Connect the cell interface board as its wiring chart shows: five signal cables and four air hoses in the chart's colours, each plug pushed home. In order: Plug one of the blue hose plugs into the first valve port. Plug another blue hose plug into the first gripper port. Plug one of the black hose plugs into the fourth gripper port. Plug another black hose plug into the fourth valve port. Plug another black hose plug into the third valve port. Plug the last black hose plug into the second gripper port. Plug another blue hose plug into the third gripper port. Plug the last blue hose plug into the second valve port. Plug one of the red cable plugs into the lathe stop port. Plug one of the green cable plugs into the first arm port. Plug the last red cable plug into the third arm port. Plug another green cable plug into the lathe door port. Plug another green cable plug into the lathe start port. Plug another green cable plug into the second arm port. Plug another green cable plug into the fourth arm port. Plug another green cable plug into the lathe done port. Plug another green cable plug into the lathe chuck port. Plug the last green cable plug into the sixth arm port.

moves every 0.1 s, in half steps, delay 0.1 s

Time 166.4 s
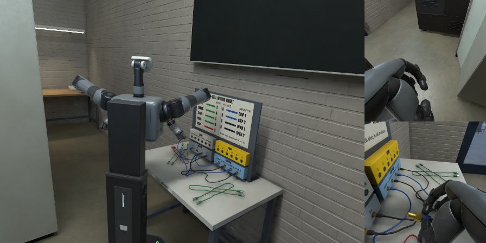C516 R515654656545586526537509408000t517533607i525555609m506545563r486543556e543566633 L357649679462586532523475594008t517471607i525436608m506457574r487460567e333558637

hold
hold
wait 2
R507518516
R515538534
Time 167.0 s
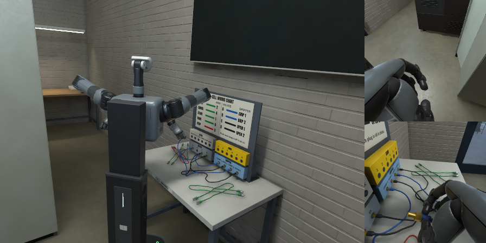C516 R515654656545586526537509407000t517533607i525555609m506545563r486543556e543566633 L357649679462586532523475594008t517471607i525436608m506457574r487460567e334558637

R522554549
R526564559t504510495i499490494
R528570560t504509495i499491494
R528568556502498501500t504511495i499489493
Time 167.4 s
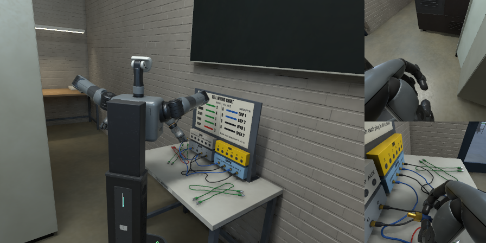C516 R519665665545586525536508407000t517533607i525555609m506545563r486543556e540573637 L357649679462586532523475594008t517471607i525436608m506457574r487460567e334558637

R527564547t504513494i499488492
R525562540t504515492i499486490
R525558531t505517491i499485489
R523556524t505518490i499483488
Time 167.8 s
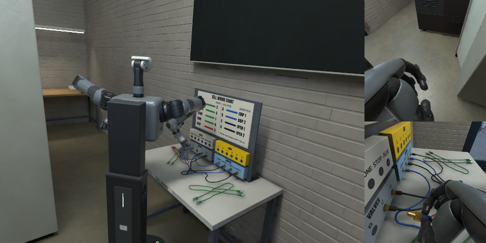C516 R526679676545585525537508407000t517533607i525555609m506545563r486543556e536583640 L357649679462586532523475594008t517471607i525436608m506457574r487460567e333558637

R524554520
R523550518
R518542515
R513532511
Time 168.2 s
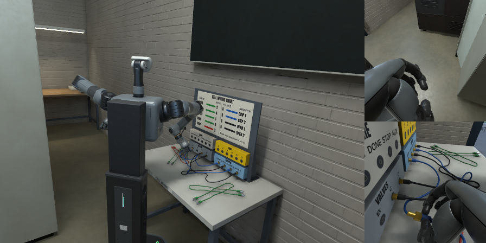C516 R531691681545585526537508407000t517533607i525555609m506545563r486543556e532592641 L357649679462587532523475594008t517471607i525436608m506457574r487460567e333558637

R509518505
Rt504515492i499486490
Rt503510495i499490493r500500499
Rt503508496i499492495
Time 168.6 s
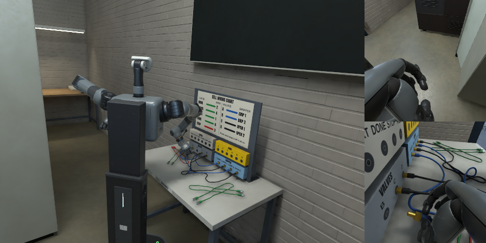C516 R533695683545585526537508408000t517533607i525555609m506545563r486543556e531595641 L357649679462587532523475594008t517471607i525436608m506457574r487460567e334558637

hold
Rr500500501
Rt503509496i499491494
Rt503508496i499492494
